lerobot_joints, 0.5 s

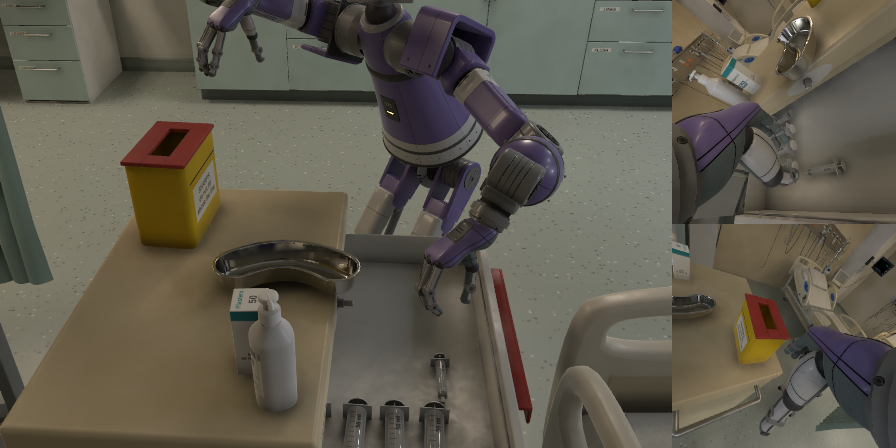R joints 139 21 -73 99 -101 104 -105, 486 0 404, 0 0 -100, 100 0 0, 96, tips 15 -12 123, 21 106 124, 4 106 125, -13 107 122. L joints 52 67 5 69 77 -77 -51, 495 593 166, 10 20 -97, -91 42 -1, 42, tips 15 -19 124, 21 -76 126, 4 -75 125, -12 -76 122. Torso joints 433. Camera 1173 1115 851, -54 -64 -54, -76 65 -1
{"right_j1.pos": 138.7, "right_j2.pos": 21.1, "right_j3.pos": -72.9, "right_j4.pos": 99.2, "right_j5.pos": -101.3, "right_j6.pos": 103.6, "right_j7.pos": -105.1, "right_grip.pos": 100, "right_thumb_x.pos": 14.9, "right_thumb_y.pos": -12.0, "right_thumb_z.pos": 123.1, "right_index_x.pos": 21.1, "right_index_y.pos": 105.6, "right_index_z.pos": 124.2, "right_middle_x.pos": 3.9, "right_middle_y.pos": 106.3, "right_middle_z.pos": 125.3, "right_ring_x.pos": -12.6, "right_ring_y.pos": 106.7, "right_ring_z.pos": 121.6, "left_j1.pos": 52.4, "left_j2.pos": 67.2, "left_j3.pos": 5.0, "left_j4.pos": 68.7, "left_j5.pos": 76.9, "left_j6.pos": -76.9, "left_j7.pos": -51.0, "left_grip.pos": 43, "left_thumb_x.pos": 15.3, "left_thumb_y.pos": -18.9, "left_thumb_z.pos": 124.1, "left_index_x.pos": 21.0, "left_index_y.pos": -75.6, "left_index_z.pos": 125.9, "left_middle_x.pos": 4.1, "left_middle_y.pos": -75.4, "left_middle_z.pos": 125.1, "left_ring_x.pos": -12.4, "left_ring_y.pos": -76.4, "left_ring_z.pos": 121.7, "t1.pos": 433.2}

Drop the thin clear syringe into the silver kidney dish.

{"right_j1.pos": 138.7, "right_j2.pos": 21.1, "right_j3.pos": -72.9, "right_j4.pos": 99.2, "right_j5.pos": -101.3, "right_j6.pos": 103.6, "right_j7.pos": -105.1, "right_grip.pos": 100, "right_thumb_x.pos": 14.9, "right_thumb_y.pos": -12.0, "right_thumb_z.pos": 123.1, "right_index_x.pos": 21.1, "right_index_y.pos": 105.6, "right_index_z.pos": 124.3, "right_middle_x.pos": 3.9, "right_middle_y.pos": 106.3, "right_middle_z.pos": 125.3, "right_ring_x.pos": -12.6, "right_ring_y.pos": 106.7, "right_ring_z.pos": 121.6, "left_j1.pos": 52.2, "left_j2.pos": 59.4, "left_j3.pos": 2.3, "left_j4.pos": 55.9, "left_j5.pos": 75.4, "left_j6.pos": -67.8, "left_j7.pos": -67.0, "left_grip.pos": 43, "left_thumb_x.pos": 15.4, "left_thumb_y.pos": -18.6, "left_thumb_z.pos": 124.2, "left_index_x.pos": 20.9, "left_index_y.pos": -75.5, "left_index_z.pos": 126.0, "left_middle_x.pos": 4.1, "left_middle_y.pos": -75.6, "left_middle_z.pos": 125.2, "left_ring_x.pos": -12.5, "left_ring_y.pos": -76.4, "left_ring_z.pos": 121.6, "t1.pos": 433.2}
